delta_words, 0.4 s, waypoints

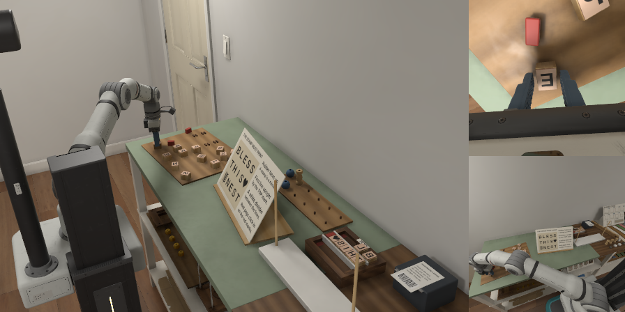R -399 939 1987, 1 100 0, 11 0 -99, 36. Base. Camera 978, -2 46 89, 100 5 0

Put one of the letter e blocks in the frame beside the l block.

R down 5 tipaway 0 B500500500
